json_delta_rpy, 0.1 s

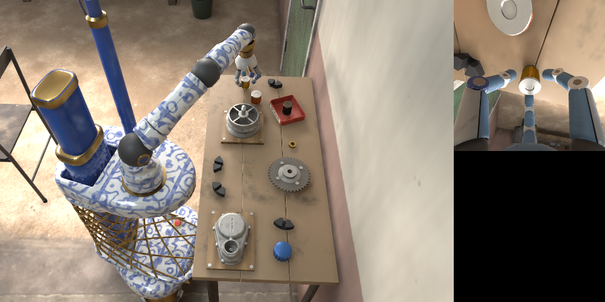R 257 600 47, 2 7 -100, -100 -4 -2, 51, tips 0 -33 147, 29 17 147, -29 17 147. Base. Camera 590 -625 1202, -20 57 -80, 95 32 0

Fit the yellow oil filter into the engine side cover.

{"arm": {"grip": 0.30, "thumb": {"thumb_x": 0.0, "thumb_y": 1.2, "thumb_z": 0.0}, "index": {"index_x": -1.1, "index_y": -0.8, "index_z": 0.0}, "middle": {"middle_x": 1.1, "middle_y": -0.6, "middle_z": 0.0}}}
